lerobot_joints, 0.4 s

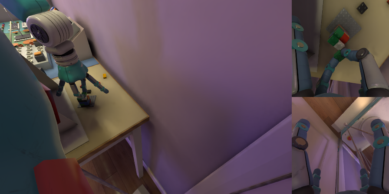R joints 11 39 -86 97 -164 60 172, 122 -222 671, -1 0 -100, 0 100 0, 126, tips 0 -73 123, 72 0 123, 0 72 123, -72 0 123. L joints 35 95 -94 126 49 -40 -68, 192 455 877, 1 0 -100, 61 80 0, 9, tips 0 10 122, 85 0 117, 0 -12 122, -81 0 120. Torso joints 591. Base. Head 47 45. Camera 131 59 1187, 48 52 -71, 73 -68 0
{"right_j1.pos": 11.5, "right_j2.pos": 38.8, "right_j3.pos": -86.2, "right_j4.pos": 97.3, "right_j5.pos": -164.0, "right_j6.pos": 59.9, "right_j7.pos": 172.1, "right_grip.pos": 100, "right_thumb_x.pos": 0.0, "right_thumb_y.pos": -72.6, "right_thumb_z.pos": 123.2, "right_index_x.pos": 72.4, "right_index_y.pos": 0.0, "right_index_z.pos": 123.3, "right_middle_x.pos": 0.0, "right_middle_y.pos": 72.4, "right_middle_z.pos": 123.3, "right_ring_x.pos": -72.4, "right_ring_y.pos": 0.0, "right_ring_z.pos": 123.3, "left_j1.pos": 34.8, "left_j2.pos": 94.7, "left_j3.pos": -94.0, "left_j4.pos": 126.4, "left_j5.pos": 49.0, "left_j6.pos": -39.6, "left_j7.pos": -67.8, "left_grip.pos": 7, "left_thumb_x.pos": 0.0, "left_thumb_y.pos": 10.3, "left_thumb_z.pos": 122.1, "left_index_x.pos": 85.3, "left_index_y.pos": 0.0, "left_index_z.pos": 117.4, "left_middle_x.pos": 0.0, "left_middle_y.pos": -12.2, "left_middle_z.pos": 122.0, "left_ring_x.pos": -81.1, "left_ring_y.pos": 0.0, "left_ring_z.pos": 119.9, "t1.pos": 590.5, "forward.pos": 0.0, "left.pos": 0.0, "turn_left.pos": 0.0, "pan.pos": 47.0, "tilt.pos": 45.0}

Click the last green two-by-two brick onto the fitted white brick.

{"right_j1.pos": 11.5, "right_j2.pos": 38.8, "right_j3.pos": -86.2, "right_j4.pos": 97.4, "right_j5.pos": -164.0, "right_j6.pos": 60.0, "right_j7.pos": 172.1, "right_grip.pos": 100, "right_thumb_x.pos": 0.0, "right_thumb_y.pos": -72.5, "right_thumb_z.pos": 123.2, "right_index_x.pos": 72.3, "right_index_y.pos": 0.0, "right_index_z.pos": 123.3, "right_middle_x.pos": 0.0, "right_middle_y.pos": 72.3, "right_middle_z.pos": 123.3, "right_ring_x.pos": -72.3, "right_ring_y.pos": 0.0, "right_ring_z.pos": 123.3, "left_j1.pos": 34.2, "left_j2.pos": 95.0, "left_j3.pos": -94.6, "left_j4.pos": 124.8, "left_j5.pos": 49.4, "left_j6.pos": -38.0, "left_j7.pos": -69.7, "left_grip.pos": 0, "left_thumb_x.pos": 0.0, "left_thumb_y.pos": -13.6, "left_thumb_z.pos": 104.5, "left_index_x.pos": 85.7, "left_index_y.pos": 0.0, "left_index_z.pos": 117.3, "left_middle_x.pos": 0.0, "left_middle_y.pos": 21.5, "left_middle_z.pos": 94.4, "left_ring_x.pos": -85.1, "left_ring_y.pos": 0.0, "left_ring_z.pos": 117.0, "t1.pos": 590.5, "forward.pos": 0.1, "left.pos": 0.0, "turn_left.pos": 0.0, "pan.pos": 46.9, "tilt.pos": 44.9}
